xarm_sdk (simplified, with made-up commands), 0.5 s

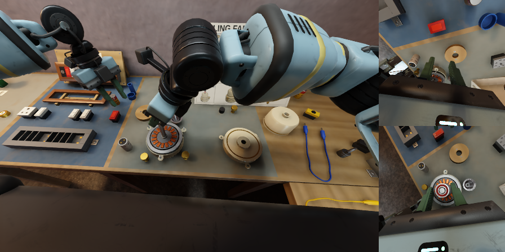R 418 106 974, 15 48 -86, 95 -31 0, 42. L 516 277 936, -12 -22 -97, 88 -47 0, 36. Base. Camera 202 5 1248, 57 4 -82, 6 -100 0
right.set_servo_cartesian([418.1, 106.4, 973.8, -179.8, -30.4, 71.7])
right.set_gripper_position(324)
left.set_servo_cartesian([516.1, 277.0, 935.6, -179.7, 14.4, 62.0])
left.set_gripper_position(279)
base.move(0.0, 0.0, 0.0)

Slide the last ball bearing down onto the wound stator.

right.set_servo_cartesian([418.0, 108.0, 995.2, -179.8, -30.4, 71.8])
left.set_servo_cartesian([516.1, 277.0, 935.2, -179.7, 14.4, 62.0])
base.move(0.0, 0.1, 0.0)
